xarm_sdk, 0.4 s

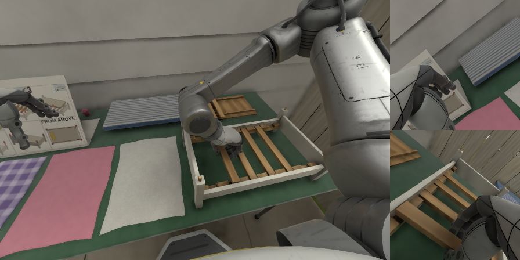R 401 -180 86, -1 0 -100, 2 -100 0, 19, tips 15 31 134, 25 66 135, 7 66 135, -11 66 131. L 492 353 232, 0 0 -100, -100 0 0, 104, tips 9 10 133, 25 -112 135, 6 -113 135, -11 -113 131. Base. Head -12 46. Camera 133 -15 507, 68 -14 -72, -21 -98 0
right.set_servo_cartesian([400.5, -179.5, 86.2, 179.8, 0.4, 1.3])
right.set_gripper_position(156)
right.move_thumb(15.3, 30.7, 134.2)
right.move_index(25.2, 65.9, 135.2)
right.move_middle(6.8, 66.0, 135.2)
right.move_ring(-11.3, 66.0, 131.2)
left.set_servo_cartesian([492.0, 353.5, 232.0, 179.9, -0.1, -90.0])
left.set_gripper_position(850)
left.move_thumb(8.8, 9.9, 133.1)
left.move_index(24.9, -112.5, 134.8)
left.move_middle(6.5, -112.6, 135.3)
left.move_ring(-11.4, -113.2, 131.3)
base.move(0.0, 0.0, 0.0)
head.move(-11.9, 45.9)

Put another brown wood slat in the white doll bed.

right.set_servo_cartesian([400.8, -179.6, 69.8, 179.8, 0.3, 1.3])
right.set_gripper_position(37)
right.move_thumb(15.3, 48.8, 129.4)
right.move_index(23.9, 56.6, 132.3)
right.move_middle(6.5, 60.2, 132.7)
right.move_ring(-11.3, 63.5, 130.4)
left.set_servo_cartesian([491.9, 353.6, 232.0, 179.9, -0.1, -90.0])
base.move(0.1, 0.0, 0.0)
